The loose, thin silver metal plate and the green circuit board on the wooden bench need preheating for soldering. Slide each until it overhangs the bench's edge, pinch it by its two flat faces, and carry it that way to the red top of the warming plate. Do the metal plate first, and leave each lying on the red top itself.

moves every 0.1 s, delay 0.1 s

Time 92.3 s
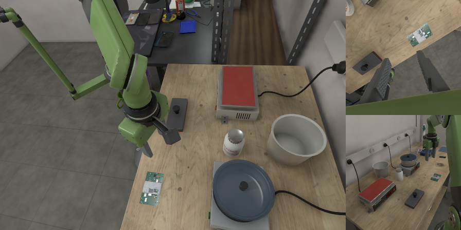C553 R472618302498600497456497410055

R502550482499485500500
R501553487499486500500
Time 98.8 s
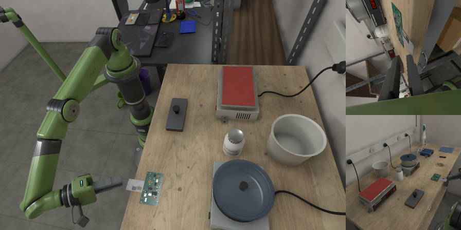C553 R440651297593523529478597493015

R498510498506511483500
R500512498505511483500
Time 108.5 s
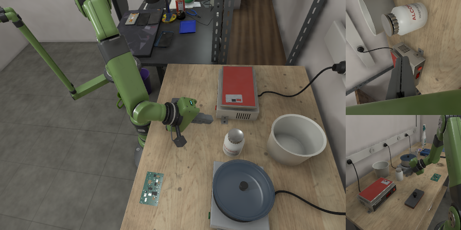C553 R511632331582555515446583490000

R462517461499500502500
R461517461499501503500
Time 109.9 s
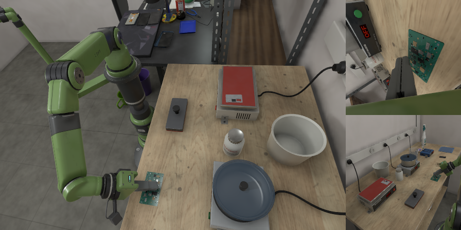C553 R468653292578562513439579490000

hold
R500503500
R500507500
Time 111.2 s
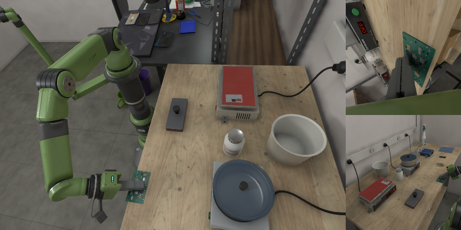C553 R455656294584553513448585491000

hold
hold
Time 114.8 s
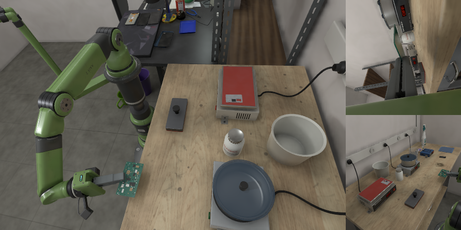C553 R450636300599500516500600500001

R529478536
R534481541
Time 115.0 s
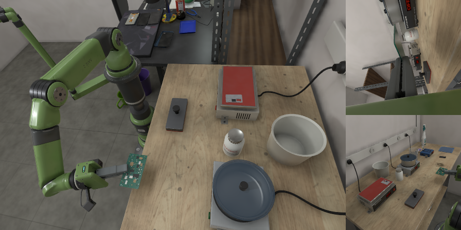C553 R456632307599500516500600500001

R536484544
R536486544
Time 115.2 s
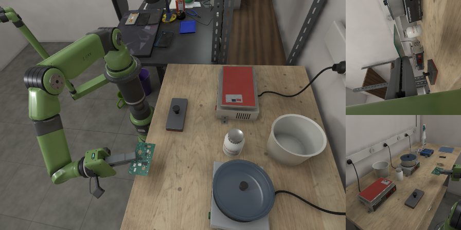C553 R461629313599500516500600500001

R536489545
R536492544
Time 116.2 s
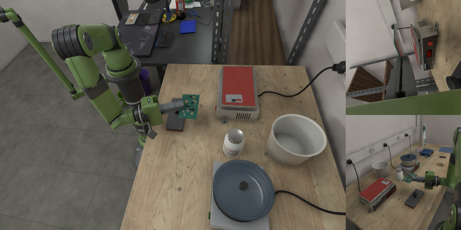C553 R501626356599500516500600500001

R537500545
R537500545
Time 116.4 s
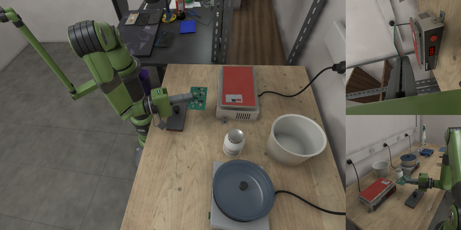C553 R507626362599500516500600500001

R536500545
R536500544
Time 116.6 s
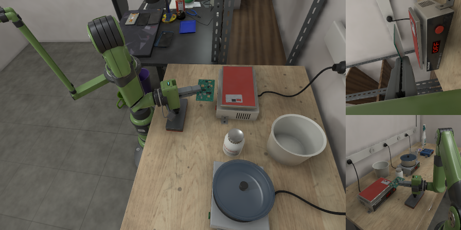C553 R516626373599500516500600500001

R534503541
R532507534
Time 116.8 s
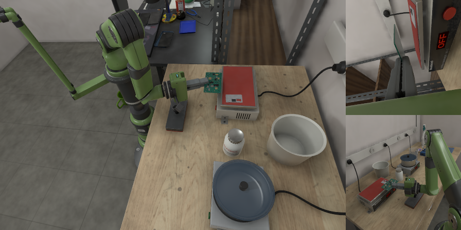C553 R521626378599500516500600500001

R526516521
R519523508
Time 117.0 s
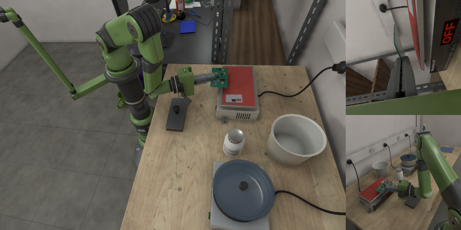C553 R527628383599500516500600500001

R510524500
R505519499
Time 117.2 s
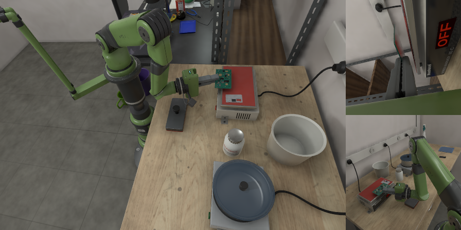C553 R530634383599500516500600500001

R502510499
hold
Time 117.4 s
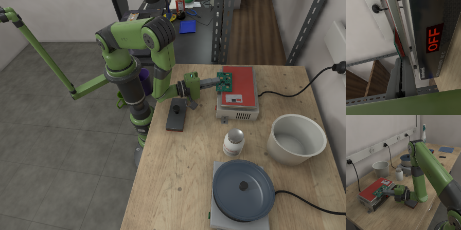C553 R530636383599500516500600500001

hold
hold
R500500500500500500510
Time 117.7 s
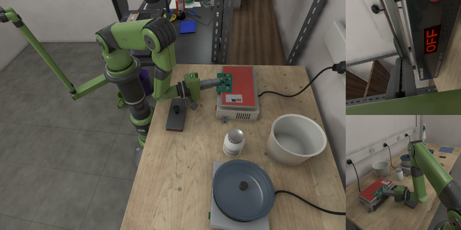C553 R530636383599500516500600500001

R500500500500500500508
hold
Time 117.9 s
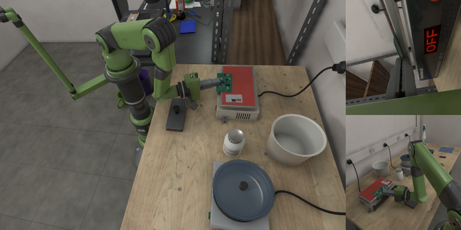C553 R530636383599500516500600500015

hold
hold
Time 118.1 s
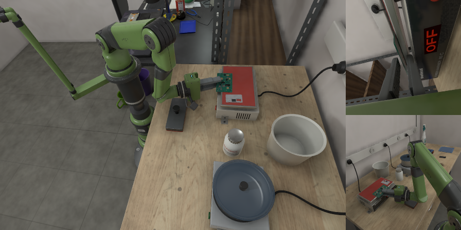C553 R530636383599500516500600500014

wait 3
R488499498
R479497497500500501500
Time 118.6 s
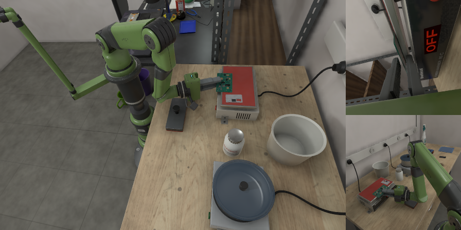C553 R530636383599500516500600500014

R481488497499500504500
R494479499498500507500
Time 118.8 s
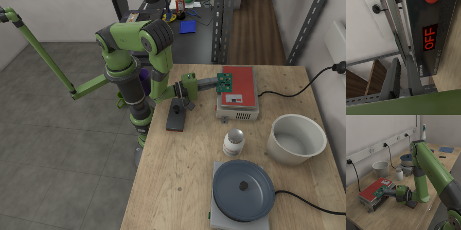C553 R525635382599501516499600500014

R507482500497499512500
R516493501497499516500
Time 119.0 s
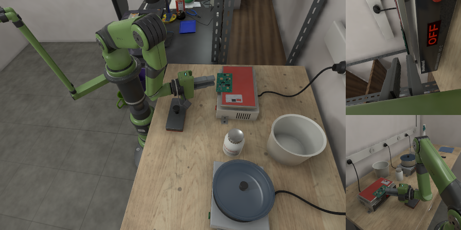C553 R525630382598509516491600498014

R520501500497500518500
R521504499496500518500
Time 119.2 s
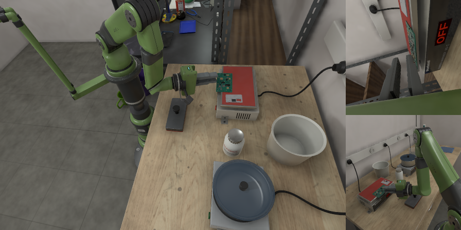C553 R528630382597518517483598497014

R521504499496500519500
R520505499496500518500
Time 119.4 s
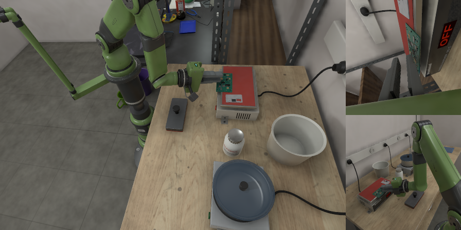C553 R532630382594529516471596495014

R514507499497501515500
R510510499498501511500
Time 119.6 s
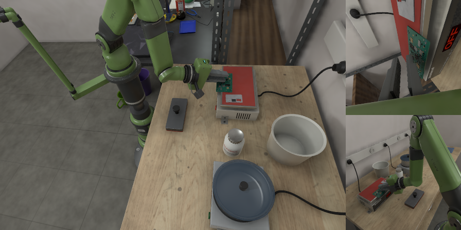C553 R537632381589543515458591493014

R512509499
R517505498499500504500
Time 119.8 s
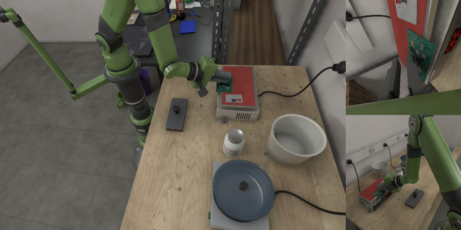C553 R539633381587547514454588493014

R521502498499500503500
R521502498499500503500
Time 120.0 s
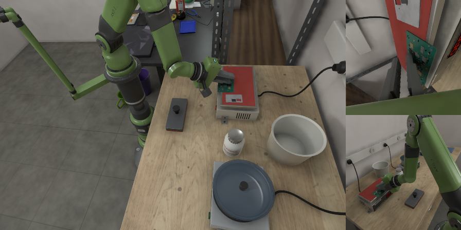C553 R542634380586549514452587492014

R514502498
R506502499
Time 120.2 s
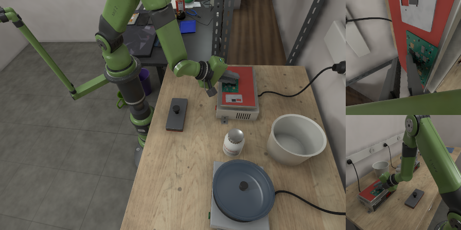C553 R546634380586550514451587492013

R501501500
hold
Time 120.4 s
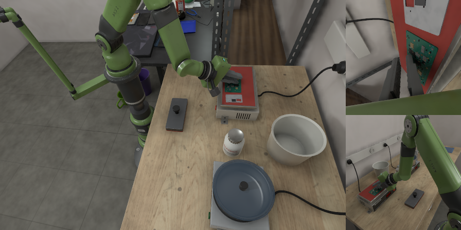C553 R546634380586550514451587492014

hold
R499491500
R497481500500499501540
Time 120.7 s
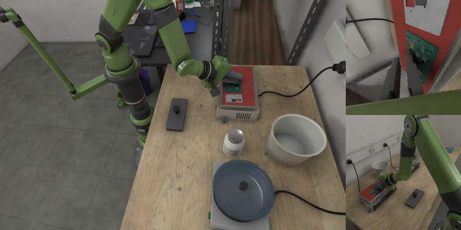C553 R546633380585550514451587492014

R490471498499499504540
R481468496498500508540
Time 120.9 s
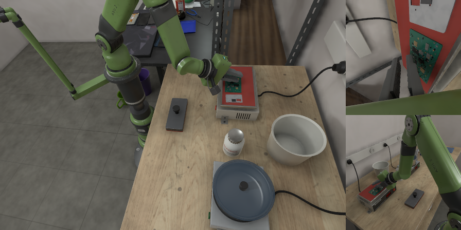C553 R545628380584552514449586492024

R474465495498500511540
R471464494498500513533
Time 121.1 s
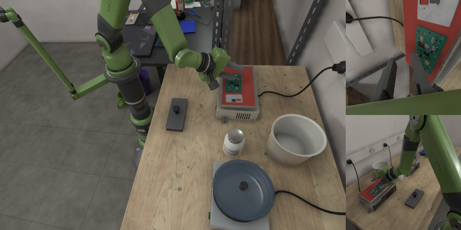C553 R540621379581557513443582491051

R469464493497500514500
R471466493497500513500
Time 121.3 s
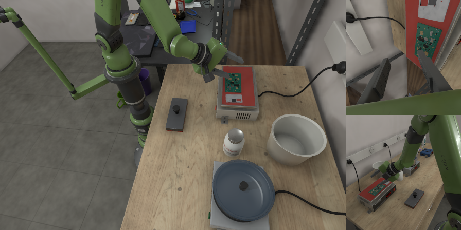C553 R534614378575565513436576489070

R480477495498500509500
hold
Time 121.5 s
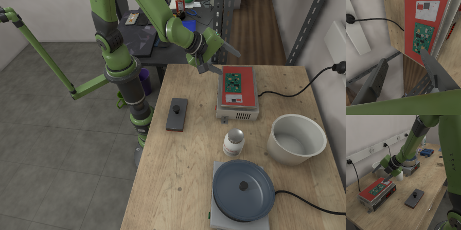C553 R530609377571569512432572488070

hold
hold
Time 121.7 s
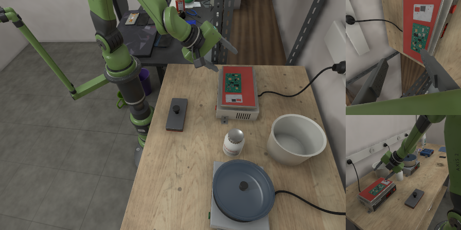C553 R529608377570571511430571488070

hold
hold
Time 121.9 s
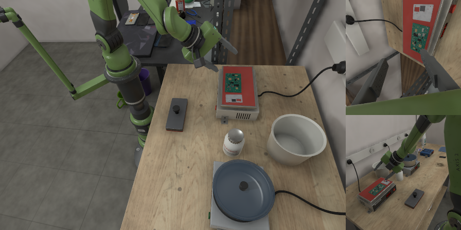C553 R529608377570571512430571488070

hold
hold
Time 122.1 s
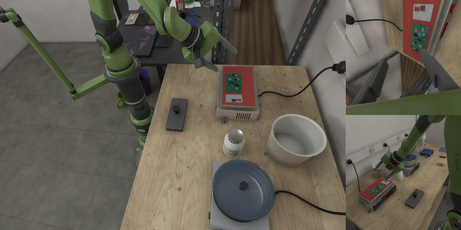C553 R529608377570571512430571488070

hold
hold
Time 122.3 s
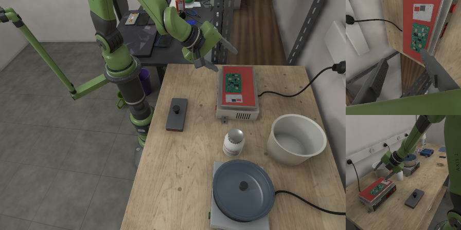C553 R529608377570571512430571488070

hold
hold
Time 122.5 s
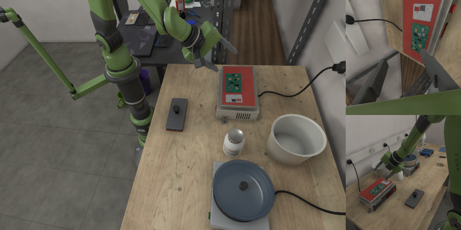C553 R529608377570571512430571488070

done
